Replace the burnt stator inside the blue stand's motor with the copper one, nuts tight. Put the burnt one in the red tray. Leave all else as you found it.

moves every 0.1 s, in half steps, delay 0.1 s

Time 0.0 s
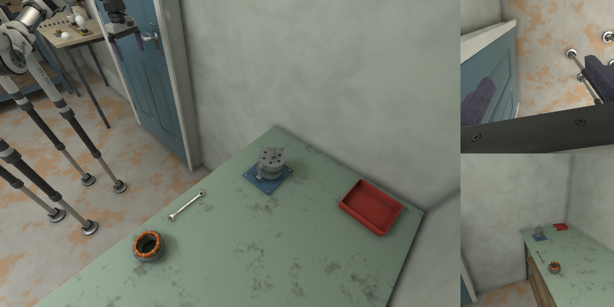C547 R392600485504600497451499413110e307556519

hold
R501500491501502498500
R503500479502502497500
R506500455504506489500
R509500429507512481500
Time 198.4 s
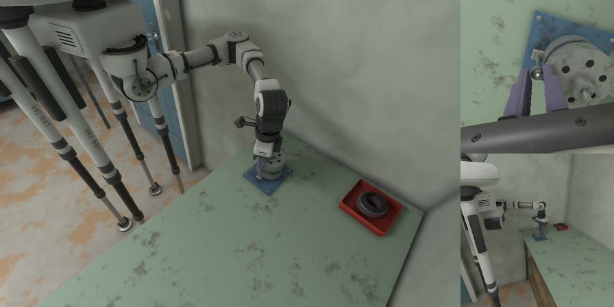C547 R526632359500600500517500599016e506576447

R500500500500382500500
R500500500498382499500e499496502
R500500500498380499500
R500500500499380502500
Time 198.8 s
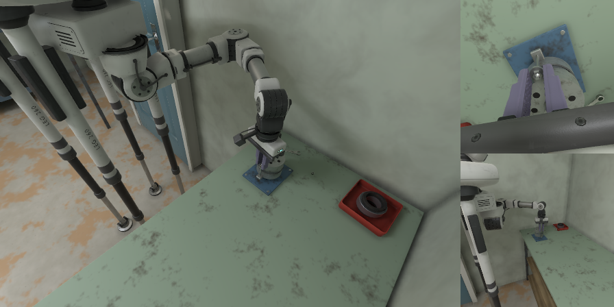C547 R525632359500600500433500575016e505574447

R500500500499382502500
R500500500498382499500
R500500500498380499500
R500500500500380500500
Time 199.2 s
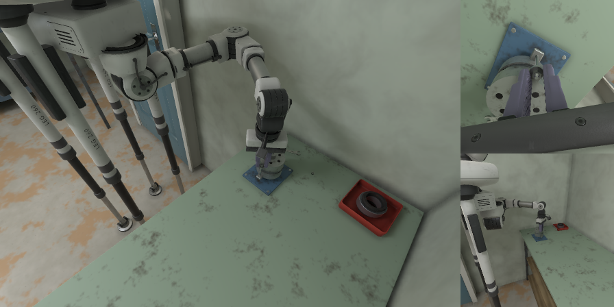C547 R526632359500600500400500494016e505571447

R500500500499382502500
R500500500498382499500e498496503
R502498501498380499500
R500500500498380499500
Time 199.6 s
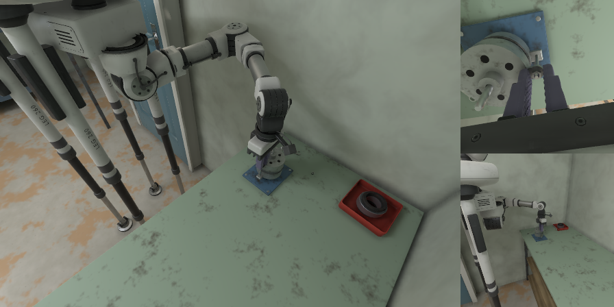C547 R525632359500600500442500418016e505569447

R500500500500380500500
R500500500499382502500
R501500498497382501500
R500500500498380499500
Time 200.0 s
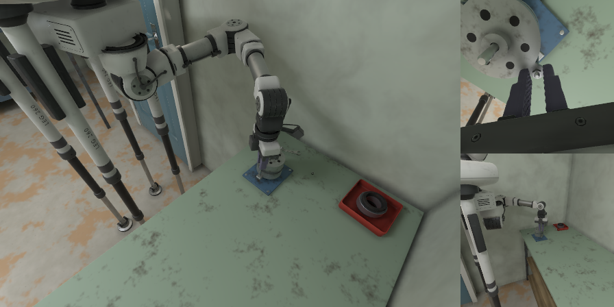C547 R526632359500600500528500404016e505566447

R500500500500380500500
R500500500499390502500
R500500500500432500500
R500500500500476500500
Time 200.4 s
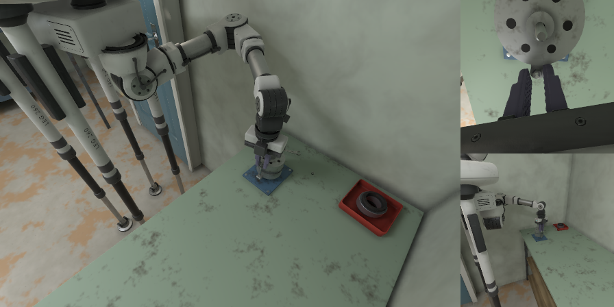C547 R526632359500600500594500466016e504562446

hold
hold
R502498501500500500492
R500500500500510500500
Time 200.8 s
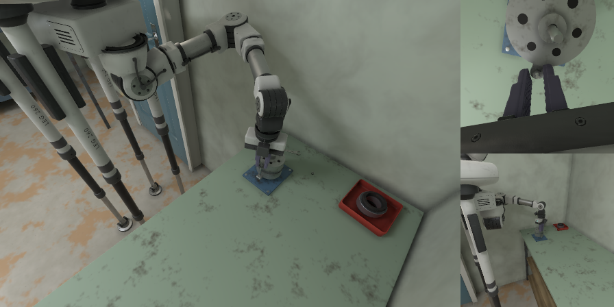C547 R526632359500600500596500470016e504561446

R500500500500550500500
R500500500500592500500
R500500500500612500500e501524505
R500500500501614498500
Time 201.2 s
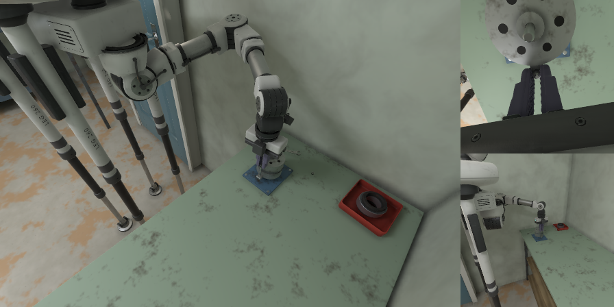C547 R526632359500600499572500430009e504563446

R500500500501616498497
R500500500503616499500
R500500500502616501500
R500500500500616500500e502522501
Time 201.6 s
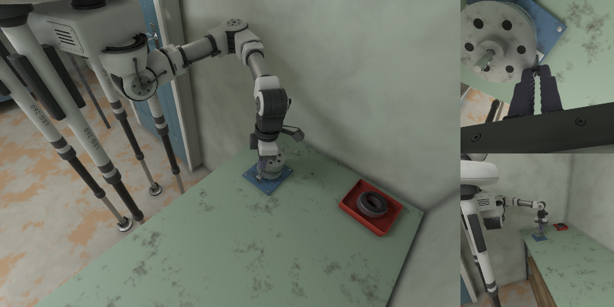C547 R526632359500600500493500400009e505566447

R500500500500614500500
R500500500500614500500
R500500500500616500500
R498500499500616500500
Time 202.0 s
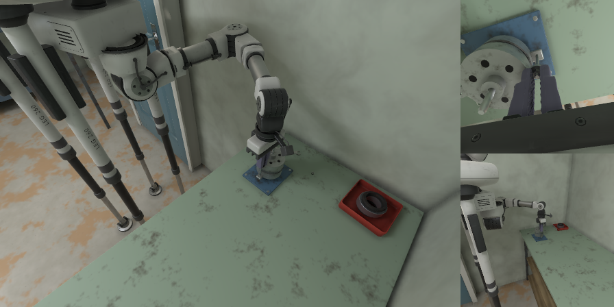C547 R526632359500600500419499441009e505570447

R498500499501616498500
R498500499501616498500e503516495
R498500499502616501500
R498500499502614501500
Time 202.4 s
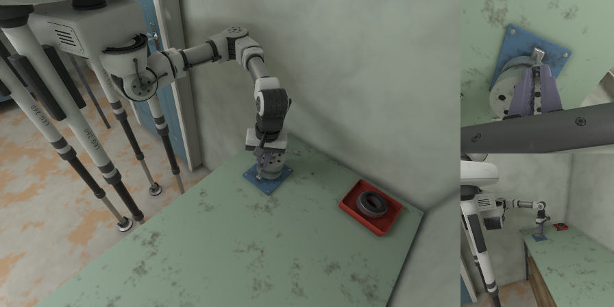C547 R526632359500600500406500535009e505573447

R498500499502614501500
R498500499500616500500
R498500499500616500500
R498500499502616501500
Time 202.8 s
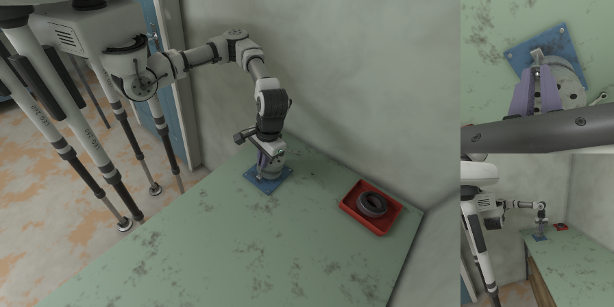C547 R526632359500600500456500590009e505574447

R498500499502616501500e502514501
R498500499500616500500
R498500499500616500500
R498500499502608501500
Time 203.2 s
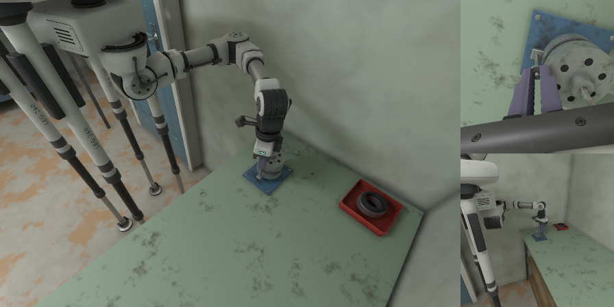C547 R526632359500600500540500592009e506576447

R497500501502566501500
R497500501500524500500
hold
hold
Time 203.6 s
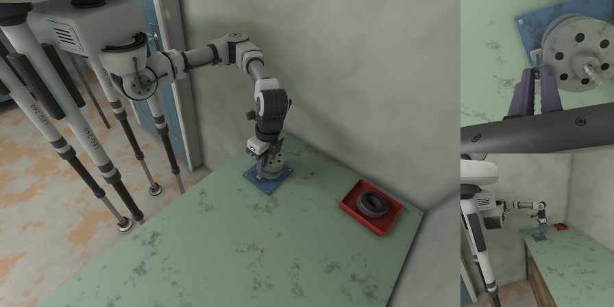C547 R526632359500600500574500568009e506576447

R498500499500498500515
hold
hold
hold
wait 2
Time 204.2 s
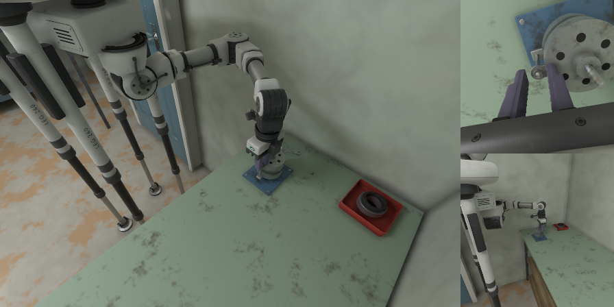C547 R526632359500600500573500568024e506576447

R501498503
R499486502
R502468501500492500500
R512444500498462496500
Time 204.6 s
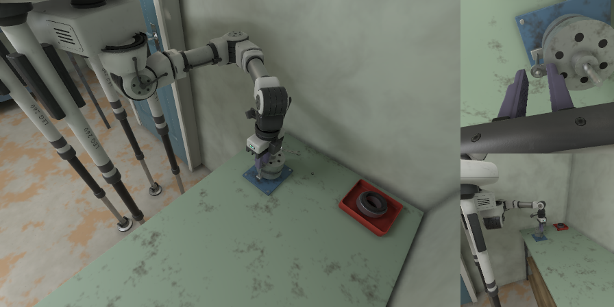C547 R526630359500600500573500569024e505576447

R525428501494432490500
R543438507492416490500
R558458511489408491500e494480503
R566482511488404493500
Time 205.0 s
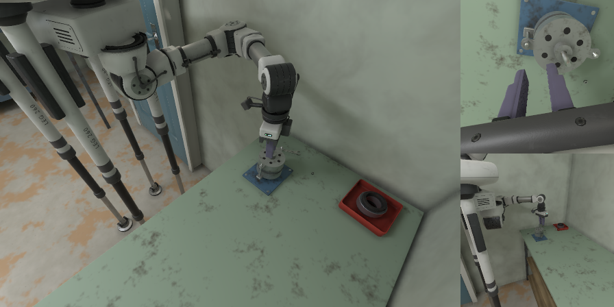C547 R533617360507600498529500596024e504568448

R566498511489404496500
R561508511488406497500
R557516510488406497500
R554520511487406499500
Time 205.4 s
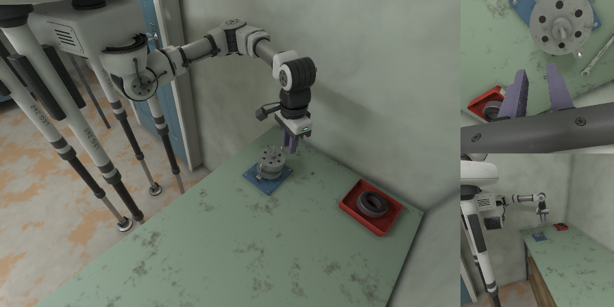C547 R546617363512599496458509591024e504567447

R551524512486404501500
R549528511486404501500
R548530510486406504500
R546532509488406505500
